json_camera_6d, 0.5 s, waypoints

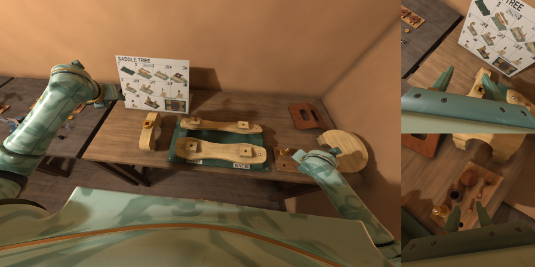R 463 130 606, 44 15 89, 63 65 -42, 36. L -354 -137 540, -16 -7 98, 96 -22 15, 66. Base. Camera 651, 0 -55 -84
{"right": {"position": [0.463, 0.130, 0.606], "rotation": [0.643, -0.742, -0.190, 0.627, 0.653, -0.424], "gripper": 0.036}, "left": {"position": [-0.354, -0.137, 0.540], "rotation": [-0.209, -0.972, -0.105, 0.964, -0.223, 0.145], "gripper": 0.066}, "base": [0.000, 0.000, 0.000]}

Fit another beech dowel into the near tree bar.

{"right": {"position": [0.463, 0.151, 0.639], "rotation": [0.638, -0.745, -0.195, 0.627, 0.650, -0.429], "gripper": 0.036}, "left": {"position": [-0.354, -0.137, 0.540], "rotation": [-0.209, -0.972, -0.105, 0.964, -0.223, 0.145], "gripper": 0.066}, "base": [0.000, 0.000, 0.000]}
